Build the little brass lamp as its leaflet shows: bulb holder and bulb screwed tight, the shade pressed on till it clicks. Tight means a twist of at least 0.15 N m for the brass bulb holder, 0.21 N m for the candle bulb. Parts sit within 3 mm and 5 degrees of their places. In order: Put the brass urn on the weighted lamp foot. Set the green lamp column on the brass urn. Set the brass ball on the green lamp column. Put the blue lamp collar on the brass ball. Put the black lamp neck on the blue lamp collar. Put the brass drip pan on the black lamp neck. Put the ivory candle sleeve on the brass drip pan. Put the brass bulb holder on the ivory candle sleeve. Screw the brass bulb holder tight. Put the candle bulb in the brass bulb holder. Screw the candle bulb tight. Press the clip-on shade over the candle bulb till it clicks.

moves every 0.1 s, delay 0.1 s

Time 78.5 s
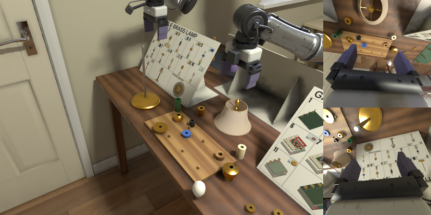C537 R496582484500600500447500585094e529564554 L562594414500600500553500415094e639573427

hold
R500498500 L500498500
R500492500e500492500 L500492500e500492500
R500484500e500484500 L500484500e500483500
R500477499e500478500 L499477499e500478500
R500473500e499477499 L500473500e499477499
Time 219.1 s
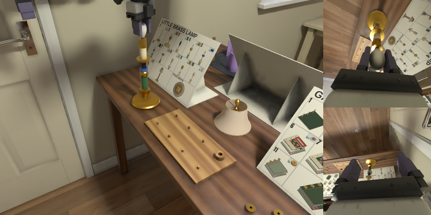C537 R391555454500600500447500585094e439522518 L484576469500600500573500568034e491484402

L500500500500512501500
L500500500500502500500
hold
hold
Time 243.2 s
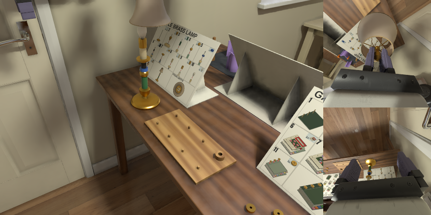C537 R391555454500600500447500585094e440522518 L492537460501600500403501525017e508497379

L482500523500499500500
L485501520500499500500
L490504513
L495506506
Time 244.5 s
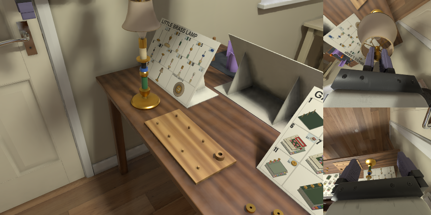C537 R391555454500600500447500585094e440522518 L484546470500600500403500523017e503503390

L500530500
L500523500
L500516500
L500511500
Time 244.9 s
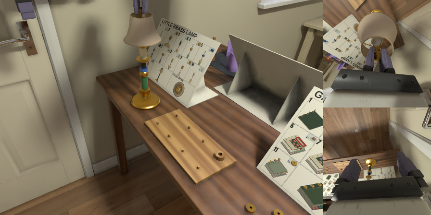C537 R391555454500600500447500585094e440522518 L484558470500600500403500523017e505509390

L500507500
L500504499
hold
hold
L500501498
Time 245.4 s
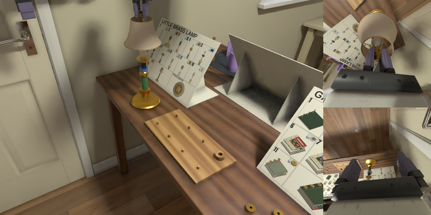C537 R391555454500600500447500585094e440522518 L484561470500600501403500523017e506510391

L500499498
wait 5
L500499499499500500529
hold
hold
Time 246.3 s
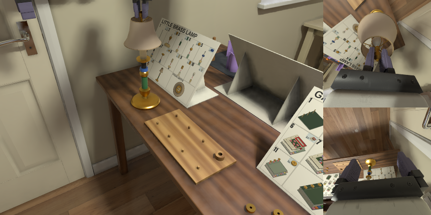C537 R391555454500600500447500585094e440522518 L484561470500600500403500523017e506510391

hold
hold
hold
hold
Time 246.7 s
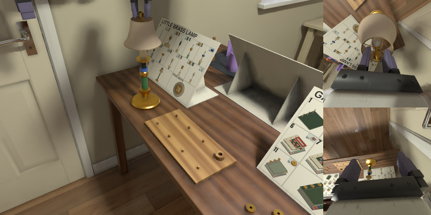C537 R391555454500600500447500585094e440522518 L484561469500600500403500523036e506510391

hold
hold
hold
L500493500
L500481500
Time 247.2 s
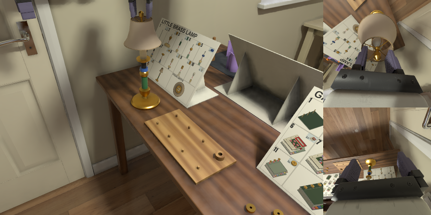C537 R391555454500600500447500585094e440522518 L484560469500600500403500523046e506510391

L503473494
L510473483
L517479471
L522488463
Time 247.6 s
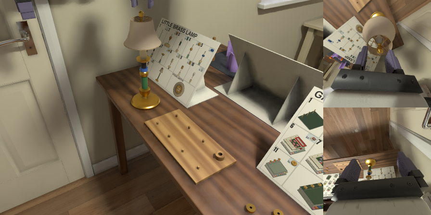C537 R391555454500600500447500585094e440522518 L487550465500600500403500523046e506505387

L525495459
L526497458
L523497463
L518498471
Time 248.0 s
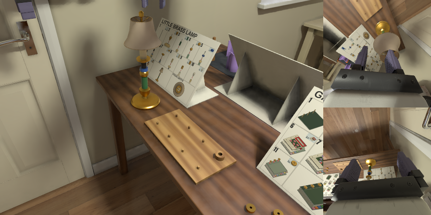C537 R391555454500600500447500585094e440522518 L497547448500600500403500523046e517502371

L511499482
L505499492
hold
hold
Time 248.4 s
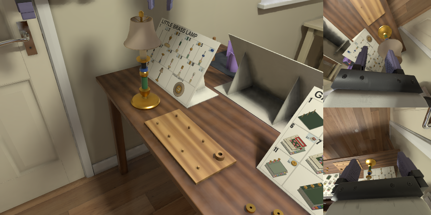C537 R391555454500600500447500585094e440522518 L502547442500600500403500523046e525500364

hold
hold
hold
hold
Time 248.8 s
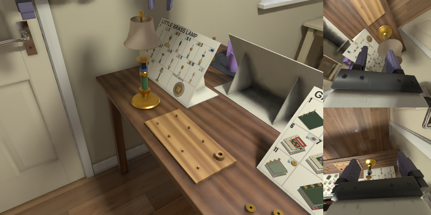C537 R391555454500600500447500585094e440522518 L502547442500600500403500523046e525500364

hold
hold
hold
hold
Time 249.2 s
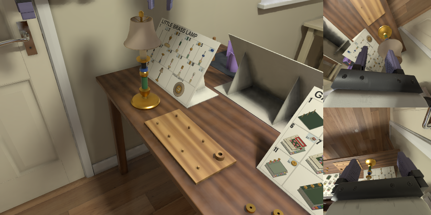C537 R391555454500600500447500585094e440522518 L502547442500600500403500523046e525500364

done
